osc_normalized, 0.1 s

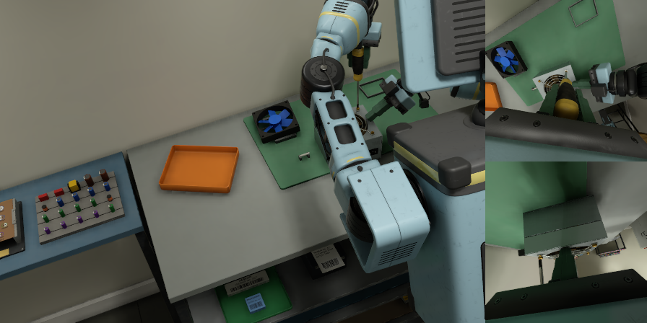R 553 21 113, 3 80 -60, -100 3 0, 0. L 613 37 270, 0 -1 -100, -58 -82 1, 31. Base. Camera -572 575 1235, 69 -10 -71, -26 -96 -13

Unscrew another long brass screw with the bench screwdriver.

[0.000, 0.000, 0.000, 0.000, 0.000, 0.000, 0.99, -0.002, -0.005, -0.001, -0.004, -0.004, -0.358, 1.00, 0.000, 0.000, 0.000]
